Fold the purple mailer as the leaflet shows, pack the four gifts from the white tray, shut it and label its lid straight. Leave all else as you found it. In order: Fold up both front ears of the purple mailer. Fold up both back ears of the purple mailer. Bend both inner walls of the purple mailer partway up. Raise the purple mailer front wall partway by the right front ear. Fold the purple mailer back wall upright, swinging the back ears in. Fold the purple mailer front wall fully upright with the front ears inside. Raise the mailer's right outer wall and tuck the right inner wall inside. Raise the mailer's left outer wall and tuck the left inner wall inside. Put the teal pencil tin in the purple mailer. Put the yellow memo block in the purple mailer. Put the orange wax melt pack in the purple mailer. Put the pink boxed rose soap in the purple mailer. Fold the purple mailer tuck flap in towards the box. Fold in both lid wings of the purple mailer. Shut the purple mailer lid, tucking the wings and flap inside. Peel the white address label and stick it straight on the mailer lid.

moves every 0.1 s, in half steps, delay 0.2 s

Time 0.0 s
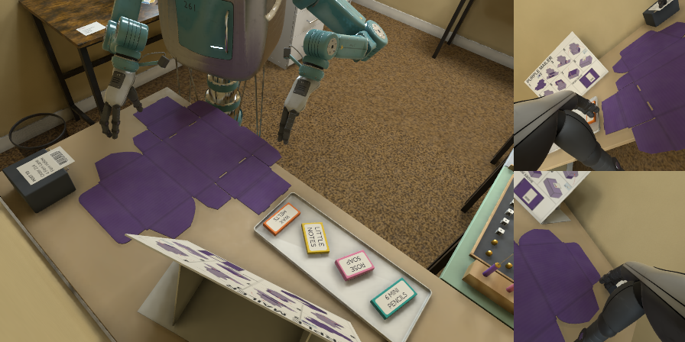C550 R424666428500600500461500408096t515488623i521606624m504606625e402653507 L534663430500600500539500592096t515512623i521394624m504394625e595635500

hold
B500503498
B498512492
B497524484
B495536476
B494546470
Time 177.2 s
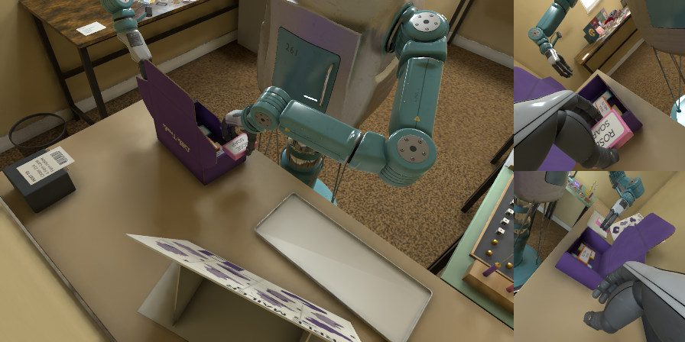C550 R428665475500600500551500414026t515526625i521567626m504568625e447605555 L498666414501600500570499428047t516486624i521424626m504424625e580620363

L430504566
L432512564
L441526559
L460544541
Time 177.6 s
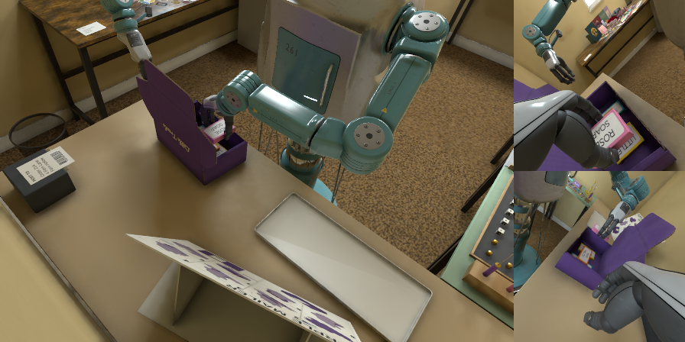C550 R428665475500600500551500414026t515526625i521567626m504568625e447605555 L484667428500600500570500429047t516486624i521424626m504424625e562621371

L479558520
L493566505
L498562500
L500546500
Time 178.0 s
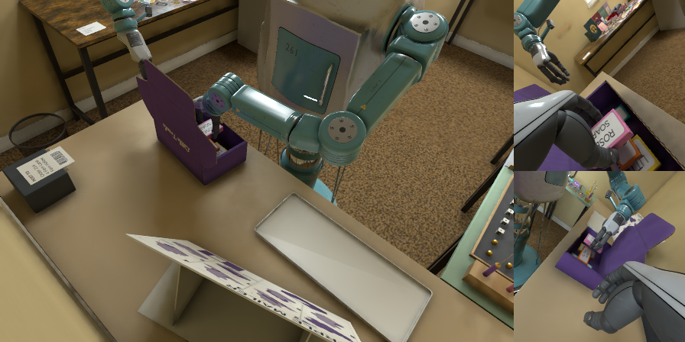C550 R428665475500600500551500414026t515526625i521567626m504568625e447605555 L476677435500600500570500429047t516486624i521424626m504424625e553626380

L500528500
L500518500
L502516500
L502510500
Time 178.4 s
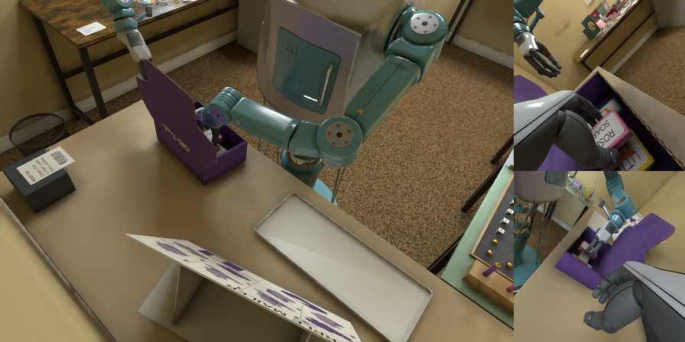C550 R428665475500600500551500414026t515526625i521567626m504568625e447605555 L476686436500600500570500428047t516486624i521424626m504424625e553631382

hold
L500500500
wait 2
Lt500493499i500504499m500503499
Lt501500500i500501500m500501500
Lt500501500i500499500m500499500
Lt500501500i500498500m500498500
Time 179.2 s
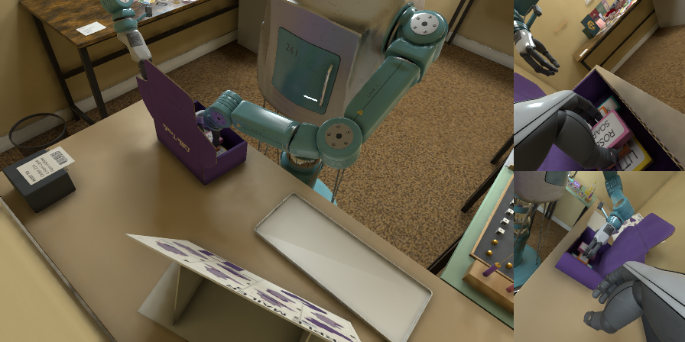C550 R428665475500600500551500414026t515526625i521567626m504568625e447605555 L476688436500600500570500429047t515487624i521424626m504424625e554632383

Lt500501500i500497500m500497500
Lt500502500i500497500m500497500
Lt500504500i500494500m500494500
Lt499502500
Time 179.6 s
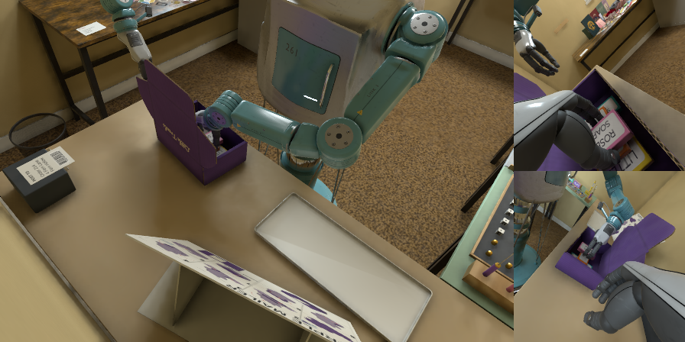C550 R428665475500600500551500414026t515526625i521567626m504568625e447605555 L476688436500600500570500429052t516489624i521422626m504422625e554632383

Lt499500500m500497500
Li500499500
Lt500499500
L500498500
